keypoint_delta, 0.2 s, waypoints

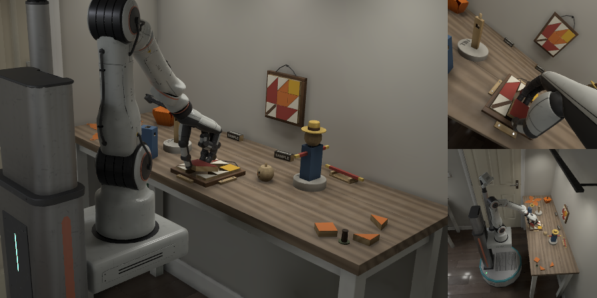R -68 642 1797, 0 100 0, 73 0 68, 45, tips 22 34 177, 34 99 178, 9 100 178, -14 61 79, -31 60 72. Base. Camera 1499, 1 32 95, 100 -3 0

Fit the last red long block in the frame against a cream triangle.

R500500500511500510489500490t500511498i499495499m500495498r500500500l501500500
